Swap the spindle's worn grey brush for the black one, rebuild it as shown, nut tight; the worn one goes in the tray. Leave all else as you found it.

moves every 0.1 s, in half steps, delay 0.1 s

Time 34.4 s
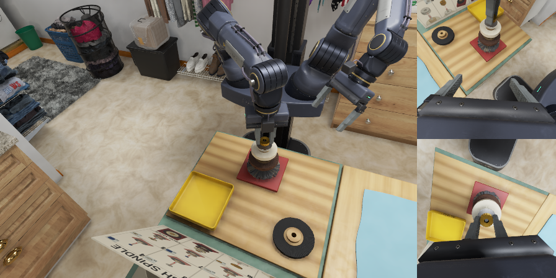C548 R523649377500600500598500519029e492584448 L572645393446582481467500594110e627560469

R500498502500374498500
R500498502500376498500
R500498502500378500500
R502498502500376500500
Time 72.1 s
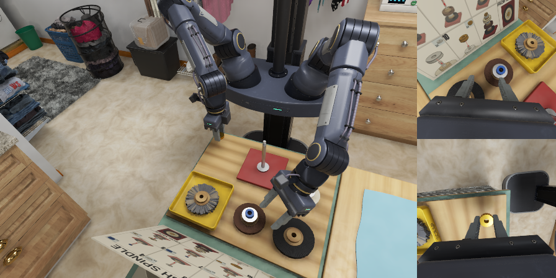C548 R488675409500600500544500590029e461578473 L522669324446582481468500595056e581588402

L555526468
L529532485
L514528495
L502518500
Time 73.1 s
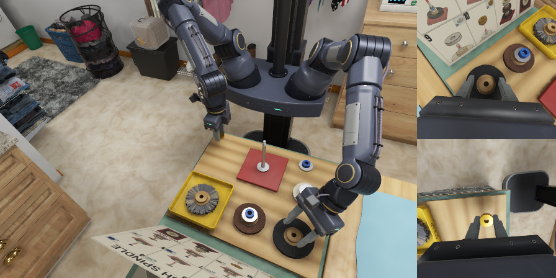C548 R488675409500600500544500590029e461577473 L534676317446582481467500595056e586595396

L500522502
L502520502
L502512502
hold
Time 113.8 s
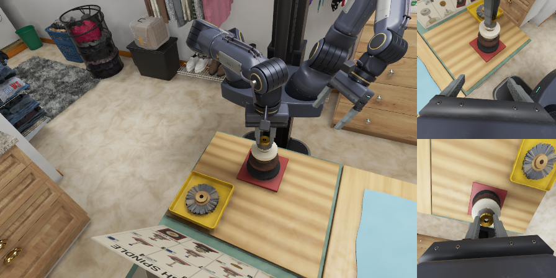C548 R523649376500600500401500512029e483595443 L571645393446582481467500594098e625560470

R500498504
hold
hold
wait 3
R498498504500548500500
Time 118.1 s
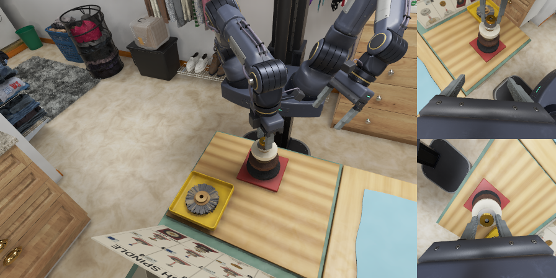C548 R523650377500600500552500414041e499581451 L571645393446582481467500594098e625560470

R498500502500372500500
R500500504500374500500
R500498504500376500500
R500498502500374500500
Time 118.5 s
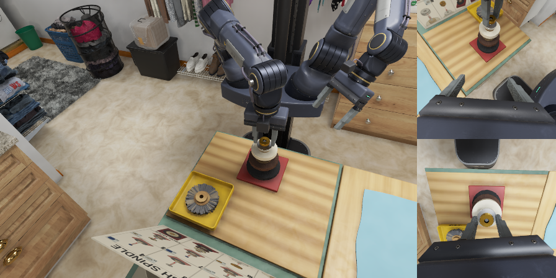C548 R523650377500600500599500488041e494583449 L571645393446582481467500594098e625560470

R498498502500374500500
R500500502500376500500e478516491
R500498504498374500500
R500498504500372500500
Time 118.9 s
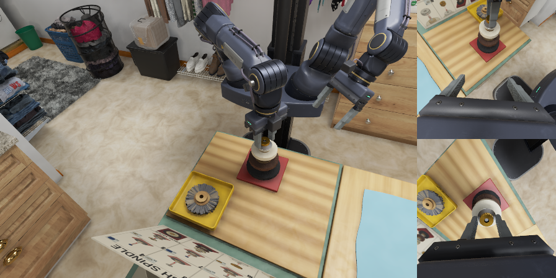C548 R524650376500600500579500562041e491586448 L571645393446582481467500594098e625560470

R500498504500374500500
R500500502500374500500
R498498502498374500500e482520491
R498498502498374500500
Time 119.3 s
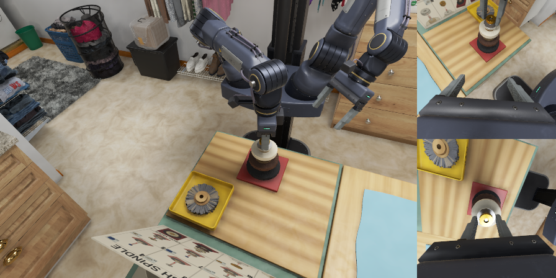C548 R524650377500600500490500599041e486589446 L571645393446582481467500594098e625560470

R498500504500372500500
R500500504500372500500
R500498502500376500500
R500498502498374500500
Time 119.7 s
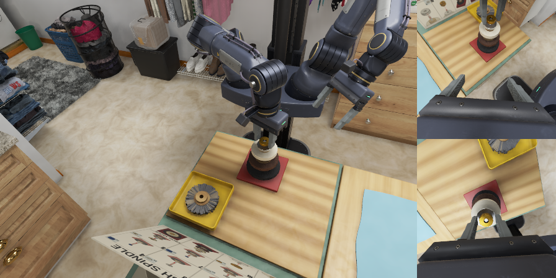C548 R523650377500600500422500562041e484592445 L571645393446582481467500594098e625560470

R500498504500382500483e486518491
R498498504500422500500
R498498502500470500500
hold
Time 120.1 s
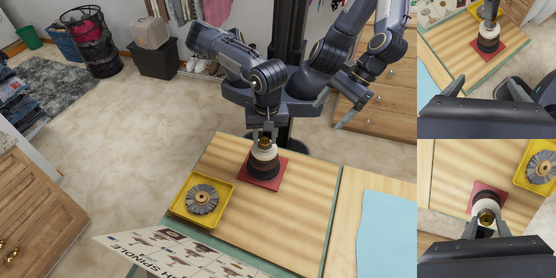C548 R523650377500600500400500499030e482595443 L571645393446582481467500594098e625560470

hold
hold
R500500502500508500493
R500500502500550500504
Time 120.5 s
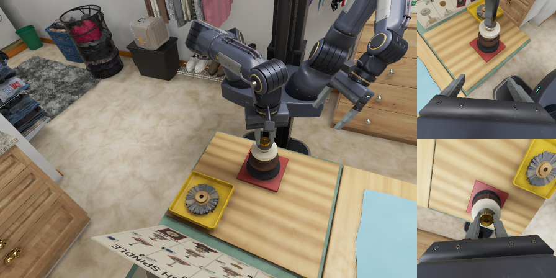C548 R523650377500600500400500501029e482595443 L571645393446582481467500594098e625560470

R500500502498596500500
R498500502500622500500
R498500502500626500500
R498500502500628500500e510488506
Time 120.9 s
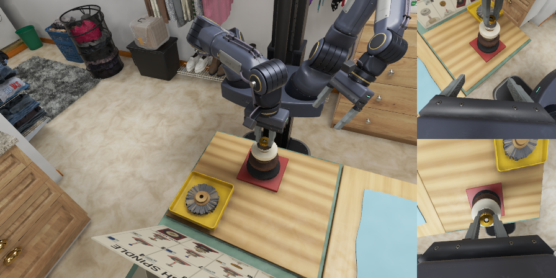C548 R524650377500600500421500562029e484593444 L571645393446582481467500594098e625560470

R498500502500626500500
R498500504500628500500
R498500504500626500500
R498500504500628500500
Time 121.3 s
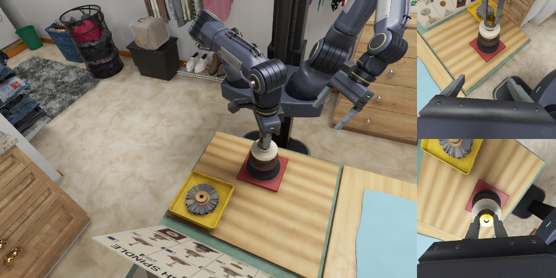C548 R524650376501600500499500600029e486589446 L571645393446582481467500594098e625560470

R498500504500626500500e516488505
R498500504500628500500
R498500504500628500500
R498500504502626500500
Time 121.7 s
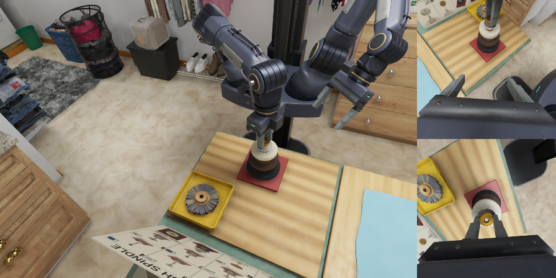C548 R524650376500600499578500563029e489586448 L571645393446582481467500594098e625560470

R498500504502628500500
R498500504500628500500e516492505
R500500504500628500500
R500500504500628500500
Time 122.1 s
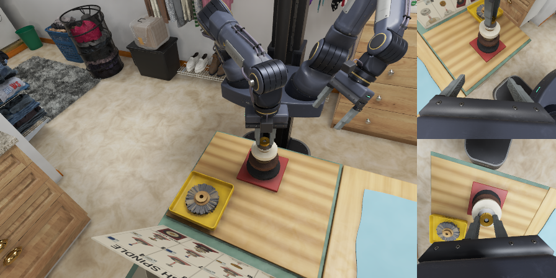C548 R523650376500600499598500478029e493584449 L571645393446582481467500594098e625560470

R500500504500628500500
R500500504500626500500
R500500504500628500500
R500500504500624500500
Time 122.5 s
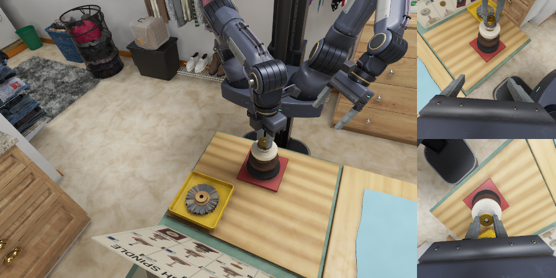C548 R523650376500600500532500405029e500581451 L571645393446582481467500594098e625560470

R500500504500624500500
R500500504500624500500
R500500504500618500515e516496503
R500500504500578500512
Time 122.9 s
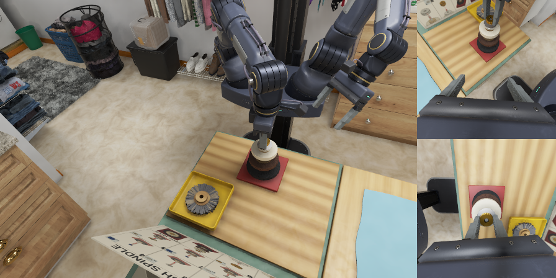C548 R523650377500600500448500414029e504580452 L571645393446582481467500594098e625560470

hold
R500500502500504500500
R498498502
hold
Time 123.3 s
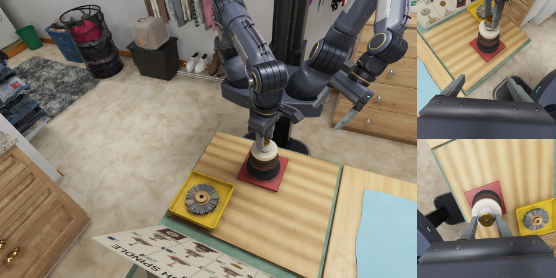C548 R524650377500600500437500422041e505580452 L571645393446582481467500594098e625560470

hold
hold
R500498502500450500500
R500498502500400500500
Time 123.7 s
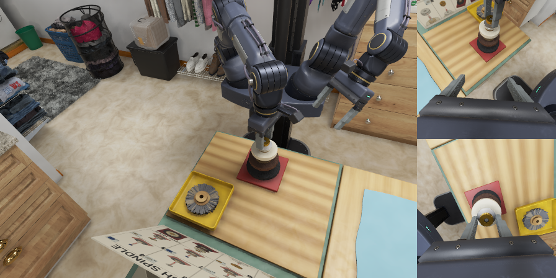C548 R523650377500600500439500421041e505580452 L571645393446582481467500594098e625560470

R498498502500376500500
R498498504500374498500
R500498504500374498500
R500500504500372500500
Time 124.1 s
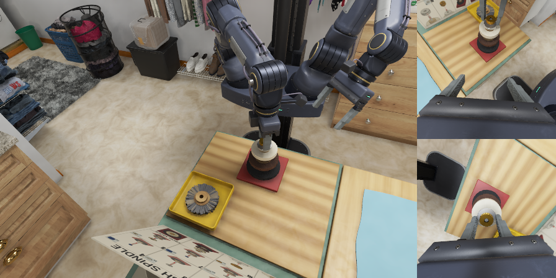C548 R523650377500600500533500405041e499581451 L571645393446582481467500594098e625560470

R500500502500376500500
R498500502500374500500
R498498502500374500500
R500498504500374500500e474514491
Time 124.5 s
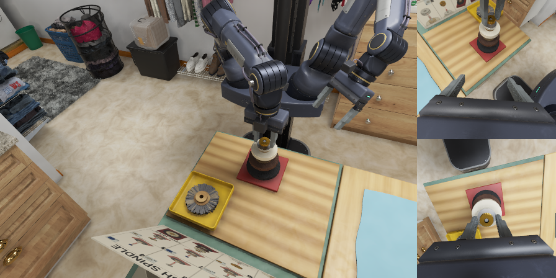C548 R523650376500600500589500455041e496582450 L571645393446582481467500594098e625560470

R500498504500372500500
R498498502500372500500
R500498502500372500500
R500498502500372500500
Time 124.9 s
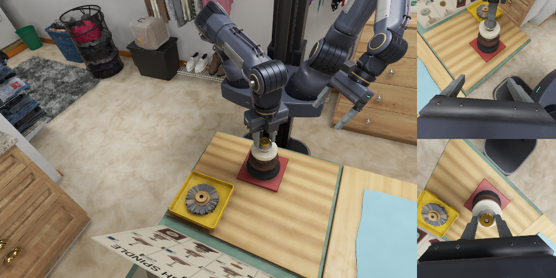C548 R523650376500600500590500543041e491585448 L571645393446582481467500594098e625560470

R500500504500374500500
R500500504500374500500
R500498504500374500500e478520491
R498498502500374500500
